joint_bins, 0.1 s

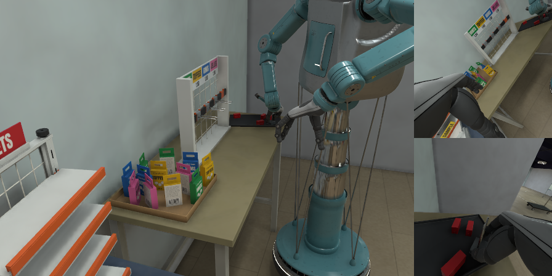R joints 38 37 -112 83 51 -86 -124, 158 -378 31, 19 -43 -88, -89 -46 4, 14, tips 16 27 125, 16 68 125, 7 43 74. L joints 33 91 -61 100 122 -35 -60, 359 441 286, 0 0 -100, -71 70 0, 96, tips 15 12 123, 21 -106 124, 4 -106 125. Torso joints 508. Base. Camera 751 1290 703, -13 -91 -40, -99 16 -4

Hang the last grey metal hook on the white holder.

128 128 128 128 128 128 128 0 128 133 127 129 124 127 128 128 125 128 128 128 128 128 128 128 255 128 128 128 128 128 128 128 128 128 128 128 128 128
